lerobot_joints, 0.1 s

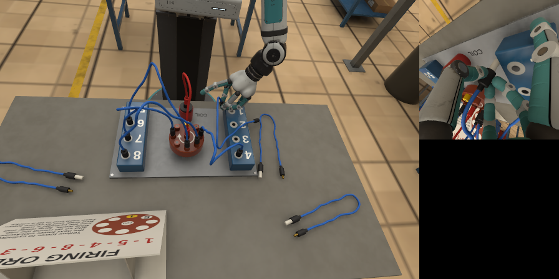R joints -38 42 111 -38 46 53, 477 182 895, 12 -46 -88, 96 26 0, 15, tips 0 -17 145, 89 -29 146, 8 10 144, -9 14 146, -89 -29 145. Torso joints 755. Base. Camera 1055 63 1537, -54 9 -84, -2 99 12
{"j1.pos": -37.5, "j2.pos": 41.9, "j3.pos": 110.7, "j4.pos": -37.8, "j5.pos": 45.7, "j6.pos": 53.4, "grip.pos": 9, "thumb_x.pos": 0.0, "thumb_y.pos": -16.5, "thumb_z.pos": 144.7, "index_x.pos": 89.2, "index_y.pos": -28.6, "index_z.pos": 145.5, "middle_x.pos": 8.0, "middle_y.pos": 9.8, "middle_z.pos": 144.4, "ring_x.pos": -9.0, "ring_y.pos": 14.3, "ring_z.pos": 146.0, "little_x.pos": -89.3, "little_y.pos": -28.8, "little_z.pos": 145.3, "t1.pos": 755.0, "forward.pos": 0.0, "left.pos": 0.0, "turn_left.pos": 0.0}

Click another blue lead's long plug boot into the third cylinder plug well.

{"j1.pos": -36.9, "j2.pos": 39.6, "j3.pos": 112.6, "j4.pos": -39.0, "j5.pos": 45.3, "j6.pos": 51.5, "grip.pos": 0, "thumb_x.pos": -1.0, "thumb_y.pos": -13.0, "thumb_z.pos": 143.2, "index_x.pos": 89.7, "index_y.pos": -29.1, "index_z.pos": 144.8, "middle_x.pos": 7.2, "middle_y.pos": 9.8, "middle_z.pos": 143.7, "ring_x.pos": -6.5, "ring_y.pos": 7.3, "ring_z.pos": 142.5, "little_x.pos": -89.9, "little_y.pos": -29.1, "little_z.pos": 145.1, "t1.pos": 755.1, "forward.pos": -0.1, "left.pos": -0.1, "turn_left.pos": 0.0}
